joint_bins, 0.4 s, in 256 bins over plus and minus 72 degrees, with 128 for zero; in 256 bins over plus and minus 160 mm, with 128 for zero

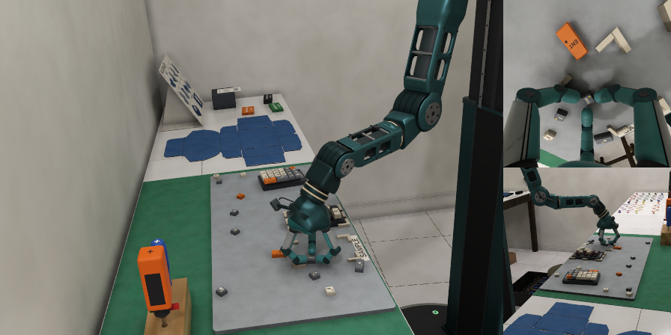R joints -20 9 78 -11 -49 -163, 477 129 15, -1 0 -100, -99 -13 1, 25, tips 0 -21 136, 18 10 137, -18 10 136. Torso joints 791. Base. Camera 787 1029 663, -19 -90 -39, -96 25 -9

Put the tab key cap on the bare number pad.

128 128 126 128 129 128 36 128 131 128 126 126 128 130 127 128 128 128 128 128
